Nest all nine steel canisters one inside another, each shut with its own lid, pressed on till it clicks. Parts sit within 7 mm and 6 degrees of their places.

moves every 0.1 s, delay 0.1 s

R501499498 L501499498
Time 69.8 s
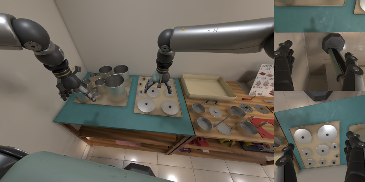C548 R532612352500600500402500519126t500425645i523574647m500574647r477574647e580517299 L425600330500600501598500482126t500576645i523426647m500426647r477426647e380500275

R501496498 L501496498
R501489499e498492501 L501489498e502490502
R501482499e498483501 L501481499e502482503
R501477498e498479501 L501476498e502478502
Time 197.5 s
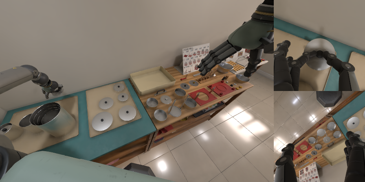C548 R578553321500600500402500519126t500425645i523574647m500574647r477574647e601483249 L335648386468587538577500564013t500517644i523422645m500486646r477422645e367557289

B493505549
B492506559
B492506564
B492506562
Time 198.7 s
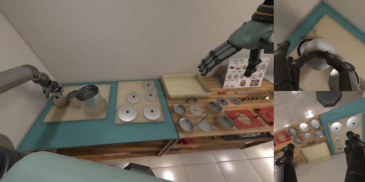C548 R578553321500600500402500519126t500425645i523574647m500574647r477574647e601483249 L335648386468587538577500564013t500517644i523422645m500486646r477422645e367557289

hold
hold
hold
hold
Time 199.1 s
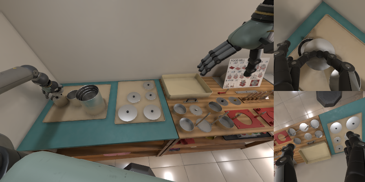C548 R578553321500600500402500519126t500425645i523574647m500574647r477574647e601483249 L334648386468587538577500564013t500517644i523422645m500486646r477422645e367558289

L491506494
L481514488
L479518487t500487494m500519491
L486516492t500488495m500517493
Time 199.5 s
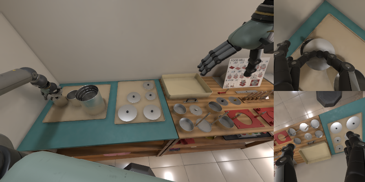C548 R578553321500600500402500519126t500425645i523574647m500574647r477574647e601483249 L330651383468587538577500564013t500517644i523422645m500486646r477422645e366559288

L494513495
L499510497
L502507499500499500500
L502507498
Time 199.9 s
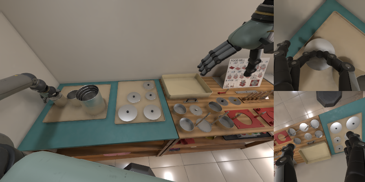C548 R578553321500600500402500519126t500425645i523574647m500574647r477574647e602483249 L326658382468587538577500564013t500517644i523422645m500486646r477422645e368561289

L501508498
R499499498 L501512498t500486494m500522490
L501512498t500483492m500526487
Lt500481492m500530484
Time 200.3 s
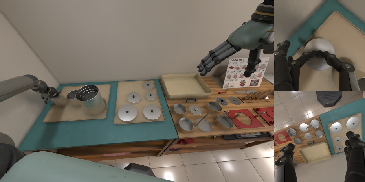C548 R577553321500600500402500519126t500425645i523574647m500574647r477574647e600483250 L325660383467586539576499565013t500517644i523422645m500486646r477422645e367563291

Lt500479490m500533481
Lt500476488m500536478
Lt500475487m500538476
L501506498
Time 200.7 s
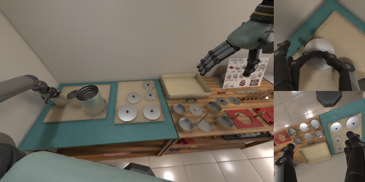C548 R577553322500600500402500519126t500425645i523574647m500574647r477574647e600483250 L325660383467586539576499565013t500516643i523422645m500486646r477422645e367563291

L501500498t500476488
L501494498
L501487499499500501500
L503477500
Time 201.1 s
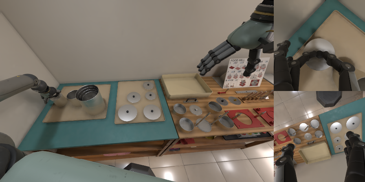C548 R577553321500600500402500519126t500425645i523574647m500574647r477574647e601483249 L326659382468587538576500565012t500516643i523422645m500487646r477422645e368562289

L506468501500501501500
L512462504500505501500
L517460509500508501500
L519458513500509500500
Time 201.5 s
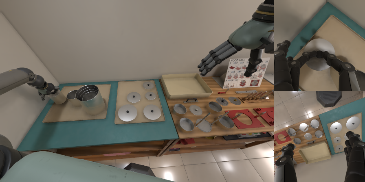C548 R578553321500600500402500519126t500425645i523574647m500574647r477574647e601483249 L329648383468586538578502562012t500516643i523422645m500487646r477422645e366558287

L521458515500509500500
L522461515500510501500
L523465516500511501500
L526478517500512500500
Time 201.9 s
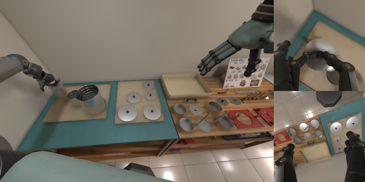C548 R578553321500600500402500519126t500425645i523574647m500574647r477574647e601483249 L337631390473586543586502550012t500516643i523422645m500487646r477422645e366553286

L529489519500514500500
L528496519500513500500
L525498517500511500500
L520499512500507500500e510496514
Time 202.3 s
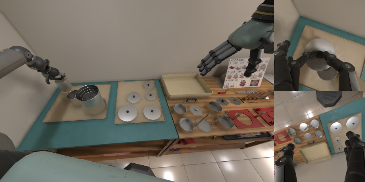C548 R578553321500600500402500519126t500425645i523574647m500574647r477574647e601483249 L348626399481586547594503533012t500516643i523422645m500487646r477422645e369552291

L513499506
L507497502
hold
hold
